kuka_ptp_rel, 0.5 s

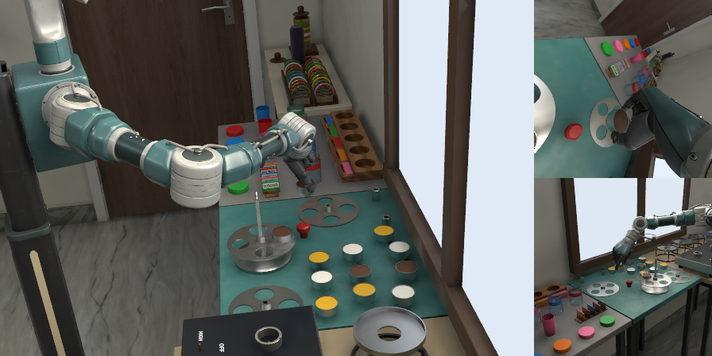R joints 74 59 -83 95 105 -49 -70, 573 -173 926, 34 -1 -94, 1 100 0, 28, tips 15 17 124, 15 75 125, 6 44 64, -10 41 57, -22 41 52. Torso joints 703. Base. Camera 23 -1631 1745, 26 85 -46, 94 -34 -9

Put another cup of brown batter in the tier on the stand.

PTP_REL {A1 4.38, A2 14.18, A3 0.25, A4 25.07, A5 -5.01, A6 -0.43, A7 14.72}
GRIP(12.7)
SET_ring({ring_x -0.1, ring_y 1.0, ring_z -1.0})
